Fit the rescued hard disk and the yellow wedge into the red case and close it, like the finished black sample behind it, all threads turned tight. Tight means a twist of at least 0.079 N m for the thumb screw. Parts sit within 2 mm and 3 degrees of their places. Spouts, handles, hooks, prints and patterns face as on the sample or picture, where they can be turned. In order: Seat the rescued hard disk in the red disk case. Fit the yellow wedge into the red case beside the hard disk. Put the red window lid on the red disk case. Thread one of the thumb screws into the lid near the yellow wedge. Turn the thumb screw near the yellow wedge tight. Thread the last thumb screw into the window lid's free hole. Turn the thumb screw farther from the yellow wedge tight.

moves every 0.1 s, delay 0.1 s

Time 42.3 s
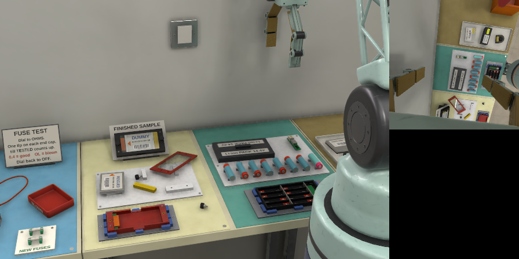C528 R561621587500600500522500403176e572452505

hold
B498500503
B493500511
B486500523
B478500535
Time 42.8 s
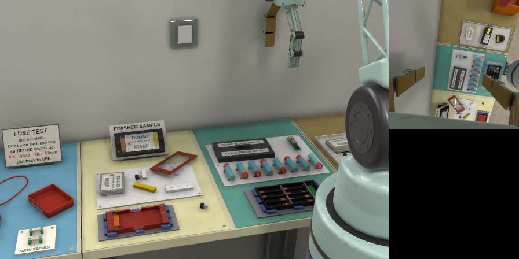C528 R559621587500600500524500403176e572452505

B471501545
B465502555
B459504563
B454507570
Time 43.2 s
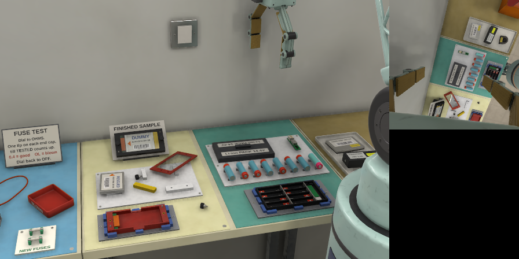C528 R549621584500600500538500407176e573452505

B451509575
B449512579
B449516581
B450519580
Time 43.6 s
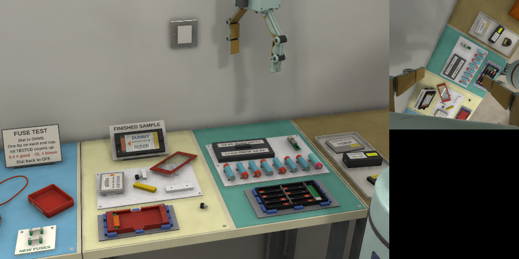C528 R536621571501600500560499420176e579452500

B452521578
B456523575
B461523571
B466522564
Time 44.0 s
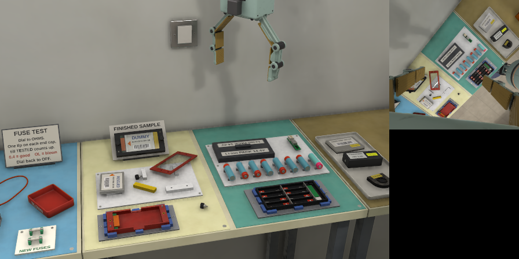C528 R529621552501600501576500435176e586452492

B472521555
B478519546
B483515535
B489510524
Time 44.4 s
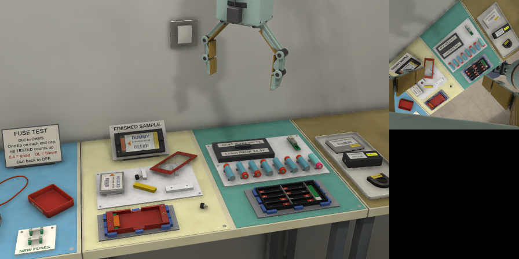C528 R527621538501600501584500446176e591452487

B495505512
hold
hold
hold
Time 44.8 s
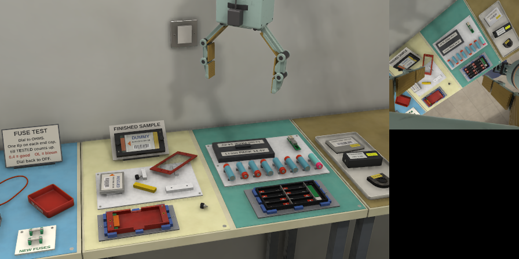C528 R527621535500600500586500448176e593452485

hold
hold
R495503499500504500460
R488507499500509499460
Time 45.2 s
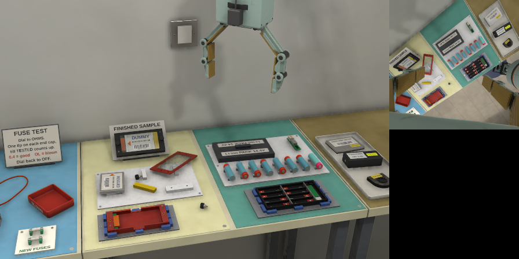C528 R527621535500600500585500448176e593452485

R477514498499516499460
R468520497499523499460
R461525496500529499460
R455528496500533499460
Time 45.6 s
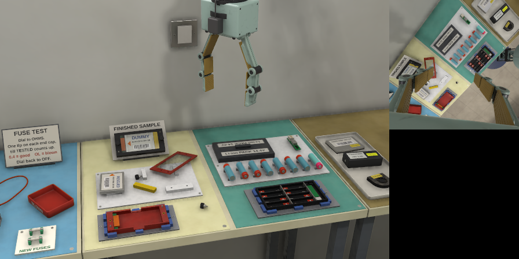C528 R517627533502600499568498426126e585457488

R452530496500535499466
R452530496501536499500
R452530495502536500500
R453529495502536501500
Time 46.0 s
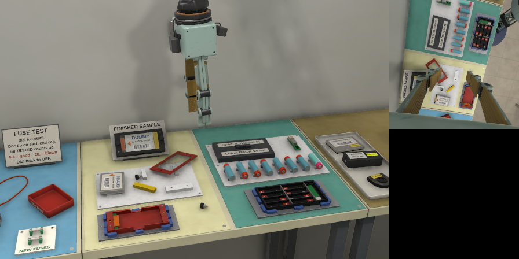C528 R497640531506600498522497402085e566470491

R453529495502536502500
R453529495502537502500
R452530495503537502500
R453530496503536502500
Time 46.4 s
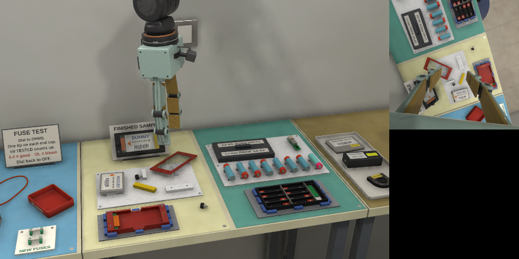C528 R477652529506600498468500405085e550485492

R453530495503537503500
R452530495503537503500
R452530495502537504500
R453529496502536504500
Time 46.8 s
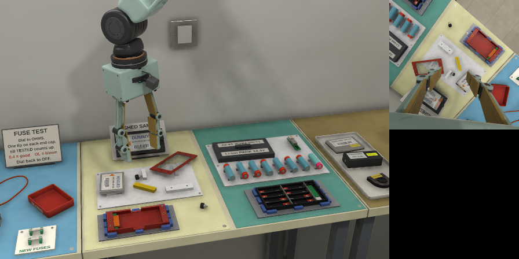C528 R457665526505600499423503436085e536501492

R458526497502534504500
R463522496502529504500
R474516497502520504500
R484509499501513504500
